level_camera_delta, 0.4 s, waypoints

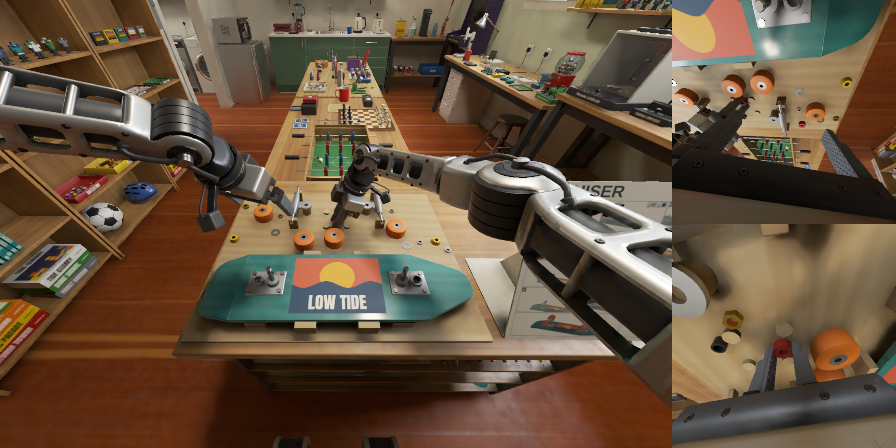R -1 445 453, -37 93 -4, 10 0 -99, 23. L -152 298 358, 14 88 45, -95 0 31, 110. Base. Head 0 45. Camera 468, 0 71 71, 100 0 0

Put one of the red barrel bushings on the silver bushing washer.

R501481497500500500477 L500500500 B500500500 E499500
